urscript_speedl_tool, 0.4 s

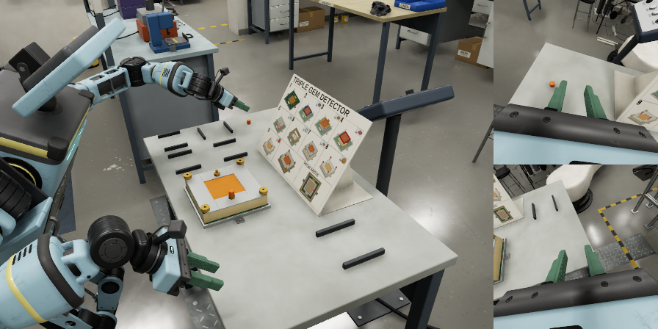R -93 582 516, 75 64 18, 24 0 -97, 34. L -46 633 1388, 71 60 37, 46 0 -89, 34. Base. Camera 749, -3 54 84, 100 5 0

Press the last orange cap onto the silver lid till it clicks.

speedl(in_tool([0.000, 0.000, 0.000, 0.00, 0.00, 0.00]), a=5) # right
rq_move(176) # right
speedl(in_tool([-0.048, -0.132, 0.133, 0.32, 0.03, -0.22]), a=5) # left
rq_move(177) # left
set_base([0.000, 0.000, 0.000])
